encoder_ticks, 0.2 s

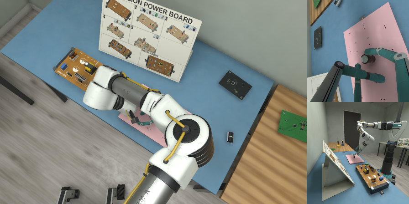R joints 93 45 -115 93 -121 99 141, 520 -410 78, 3 -70 -72, -2 72 -70, 55, tips 0 54 154, 21 12 199, -21 12 199. Torso joints 352. Base. Camera 235 -357 983, 34 -4 -94, -3 -100 3
3101,2558,739,3111,675,3178,3653,55,0,54,154,21,12,199,-21,12,199,352,0,0,2048

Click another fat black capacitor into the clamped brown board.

3116,2565,746,3119,685,3194,3646,56,0,54,154,22,12,200,-21,12,199,352,0,0,2048
